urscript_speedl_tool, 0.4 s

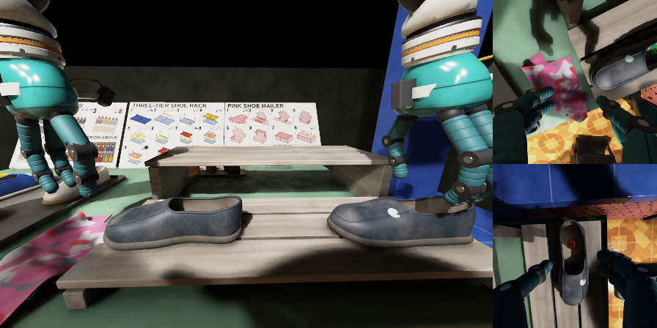R 247 81 226, 20 98 0, 2 -1 -100, 66, tips 0 -42 145, 12 40 147, -12 41 147. L -240 88 229, 6 100 1, 90 -5 -43, 63, tips 0 41 145, 12 -39 147, -12 -39 147. Base. Head 0 15. Camera 203, 0 26 97, 100 0 0

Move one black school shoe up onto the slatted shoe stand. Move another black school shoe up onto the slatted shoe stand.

speedl(in_tool([0.000, 0.000, 0.000, 0.00, 0.00, 0.00]), a=5) # right
rq_move(122) # right
set_thumb([0.000, 0.000, 0.000]) # right
set_index([0.000, 0.000, 0.000]) # right
set_middle([0.000, 0.000, 0.000]) # right
speedl(in_tool([0.120, 0.195, -0.020, -0.15, 0.18, 1.56]), a=5) # left
rq_move(121) # left
set_thumb([0.000, 0.000, 0.000]) # left
set_index([0.000, 0.000, 0.000]) # left
set_middle([0.000, 0.000, 0.000]) # left
set_base([0.000, 0.000, 0.000])
set_head([0.00, 0.00])
